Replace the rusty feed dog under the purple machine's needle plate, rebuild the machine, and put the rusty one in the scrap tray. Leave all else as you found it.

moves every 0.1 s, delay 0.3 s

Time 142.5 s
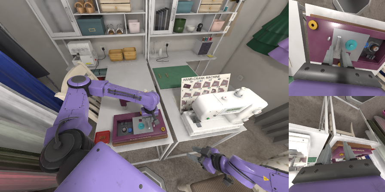C548 R566652283460581544426500433040e619542217 L509648328500600500401500484024e427577335

L499523501
L498521500
L499518500
hold
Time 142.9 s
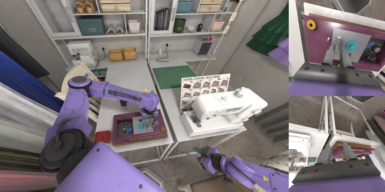C548 R566652283460581544426500433040e620542217 L509651329500600500401500484024e427578335

L500506500
hold
hold
hold
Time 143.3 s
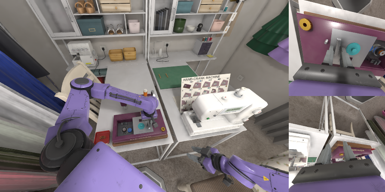C548 R566652283461581544426500433040e620542217 L509657329500600500401500484024e428581335

L500500500500500500476
hold
hold
hold
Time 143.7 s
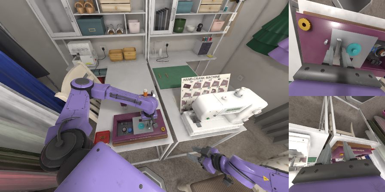C548 R566652283460581544426500433040e620542217 L509657329500600500401500484024e428581335

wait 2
L500492500
L499485500e497496499
L496480500e491496497
L491481499e488495496
L484486498500500500500
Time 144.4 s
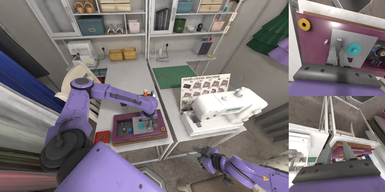C548 R566652283460581544426500433040e620542217 L509657329500600500401500484011e428581335

L478492498501500499500
L473496498
L471499497501500499500
L471499497501500500500
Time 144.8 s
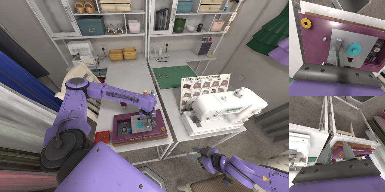C548 R566652283460581544426500433040e620542217 L505651328501600501401501484011e424579334

L472499497502500500500
L472499498
L472500498501500500500
L471500497501500500500
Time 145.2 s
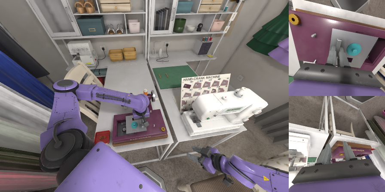C548 R566652283460581544426500433040e620542217 L496651328502600502401503484011e414578329

L472502497501500499500
L480507497
L488511499
L496510499500500501500
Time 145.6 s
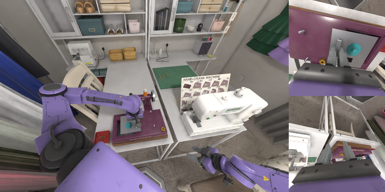C548 R566652283460581544426500433040e619542217 L487651327503600504401504485011e405578322

hold
L500501500
hold
hold
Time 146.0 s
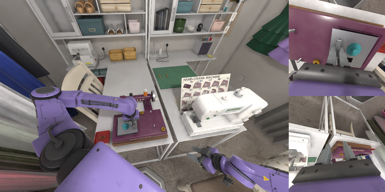C548 R566652283461581544426500433040e620542217 L483654327504600504401504485011e400579317

hold
hold
hold
hold
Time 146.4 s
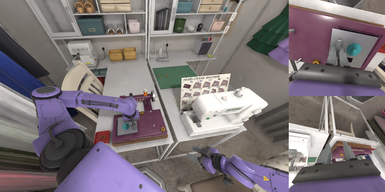C548 R566652283461581544426500433040e620542217 L483655327503600504401504485011e400579318

L497502498500500501500
L494504496
L492505495
L492503495501500501500
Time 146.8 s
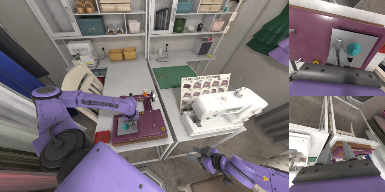C548 R566652283460581544426500433040e619542217 L483655327503600504401504485011e400579317

L494501496
L496500496
L497500496
L497500496
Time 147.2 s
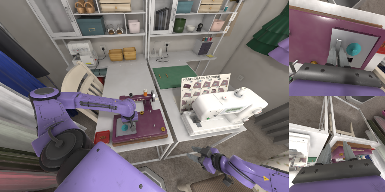C548 R566652283460581544426500433040e620542217 L480656325503600505401503485011e399579316

L498501497499500501500
L499502498498500502500
L500504499496500503500
L500504499496500503500
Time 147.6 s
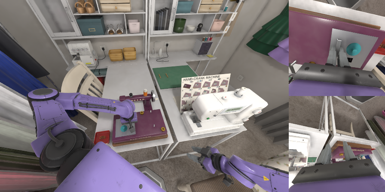C548 R566652283460581544426500433040e619542217 L479657324502600505401503485011e398579315

L500503500
hold
L500500500500500501500
hold
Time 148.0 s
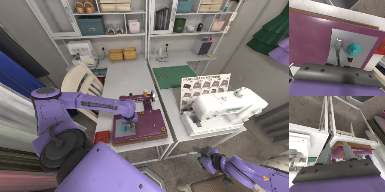C548 R566652283461581544426500433040e619542217 L479658324500600501401500485011e399579316

hold
hold
L500502500500500500513
hold
hold
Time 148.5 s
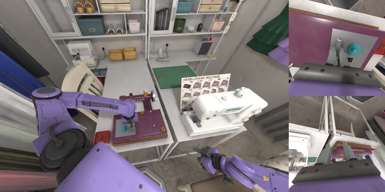C548 R566652283460581544426500433040e620542217 L479658324499600500401499485011e399579317

hold
L500495500
L500487500
L501476501
L502469503500501500500
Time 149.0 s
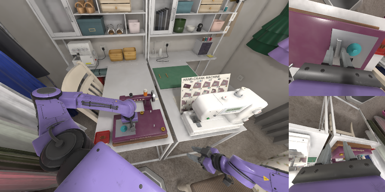C548 R566652283460581544426500433040e620542217 L479658324500600500401500485024e399579317

L504470512502507499505
L507476525503516498500
L510484536505525497505
L512489543506531496500
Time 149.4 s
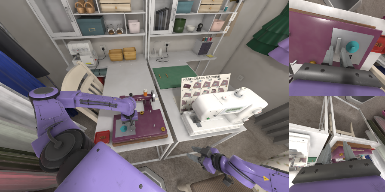C548 R566652283460581544426500433040e620542217 L480652325500600500401500485024e399578316

L512491544507533495505
L512491545507534495500
L513491544507534495504
L513491543507534495500
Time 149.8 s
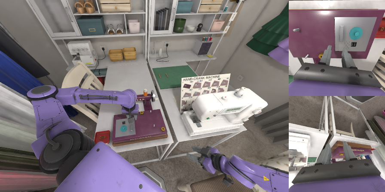C548 R566652283461581544426500433040e619542217 L482646334503600504400503508034e399577317

L513491543507534494505
Re500499500 L513491543508534494500e506503506
L512491543508534494505
L512492542508534495500
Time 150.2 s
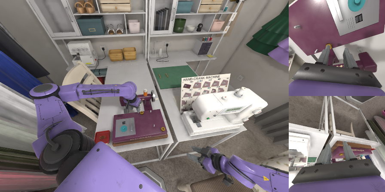C548 R566652283461581544426500433040e620542217 L487643349511599509411506545043e401576319

L512491542507534495505
L513491542507534495500
L513492542507534495504
L512494541507533495500
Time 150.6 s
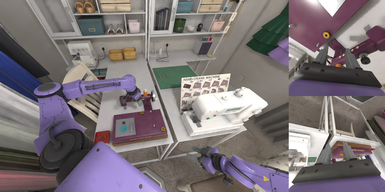C548 R566652283461581544426500433040e619542217 L491640363522597510435506576053e404577321

L510500534506528495500
L506507521504518497500
L503511510
L501509502
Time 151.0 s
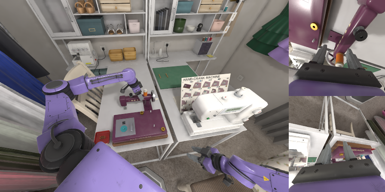C548 R566652283461581544426500433040e619542217 L495637377530595507469503595062e409576326

hold
L500501500501500500500
hold
hold
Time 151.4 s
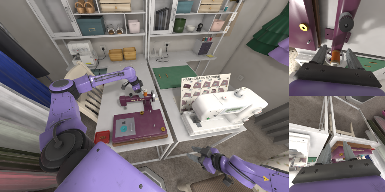C548 R566652283461581544426500433040e619542217 L497640382534594505485500599062e413577328

hold
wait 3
L500508500
L499516500
L499526500
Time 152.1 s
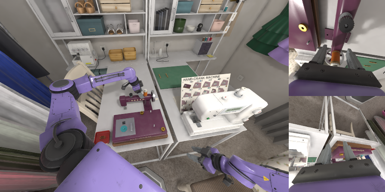C548 R566652283460581544426500433040e619542217 L497640382534594506485499599062e412577328

L499529501e503511501
L500528501
L500522501500500499500
L500514500
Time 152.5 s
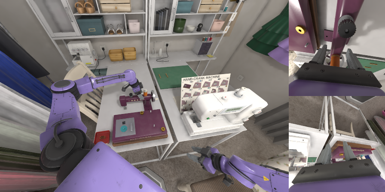C548 R566652283461581544426500433040e619542217 L496646382534594506485500599062e413578328

hold
L500502499500500500500
hold
L500500500500500500460
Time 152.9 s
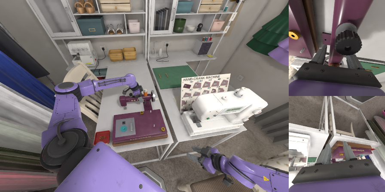C548 R566652283461581544426500433040e619542217 L496653383534594505485500599062e414581328

L500500500500500500460
L500500500500500500460
L500500500500500500490
L500500500500500500490
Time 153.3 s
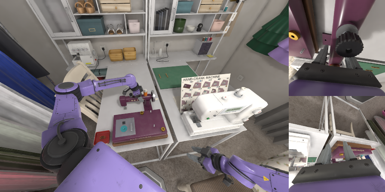C548 R566652283460581544426500433040e619542217 L496653383534594505485500599046e414582328

L500500500500500500490
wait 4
R493499508501501501500 L500489500
R485498516502501502500 L500477500
R472497529503502503500 L500458500
R463496537505503503500 L501439500
R457495542506504504500e510550526 L502428497
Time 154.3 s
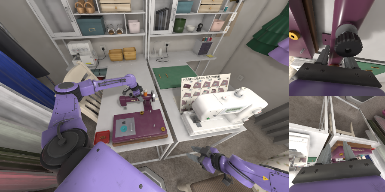C548 R565652284460581544426500433040e620543217 L496653382534594505485500599046e414581328

R456494544507504505500e505549530 L502420492
R455494545507504505500e497547535 L504426483
R455494546507504505500e491540538 L506434471
R456495543506504505500e487538537 L507455457
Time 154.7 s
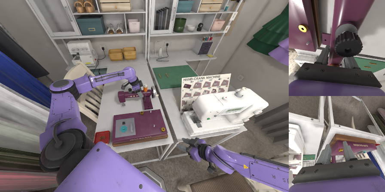C548 R553651296459577548424500435040e623554222 L496638381533594504485501599046e413578327

R460494539506503505500 L509470446
R469495529505503504500 L510486439
R479496520 L511495437500501499500
R489497510 L510499439
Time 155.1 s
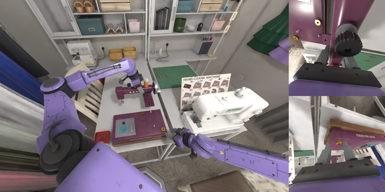C548 R539650311457572555421500439040e620566235 L497621372533594505484500599046e409573324

L509500444
L507499455
L505497468
L502494482
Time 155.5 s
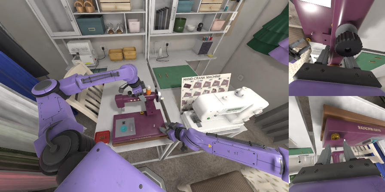C548 R532649319457569558420500440040e616572242 L501621353533594505484500599046e404573321

hold
L500492497
hold
hold
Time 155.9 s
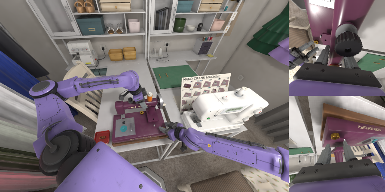C548 R531648319457569558420500440040e616572243 L502623344534594505485501599046e403573320

hold
hold
L499492497
R500499497 L500491496
R500499496
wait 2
